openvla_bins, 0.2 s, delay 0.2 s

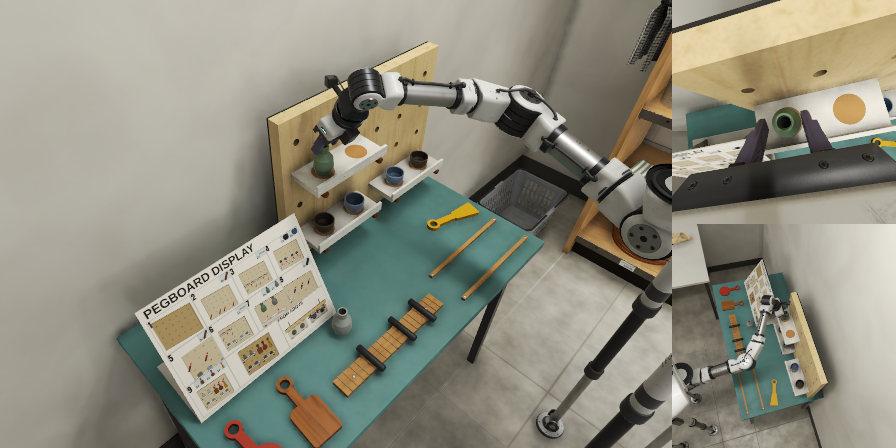R -26 -189 1136, -38 34 86, 71 -49 51, 46. Base. Camera 1801, 1 -72 -70

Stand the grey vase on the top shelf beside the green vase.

133 148 121 128 128 128 107 128 128 128
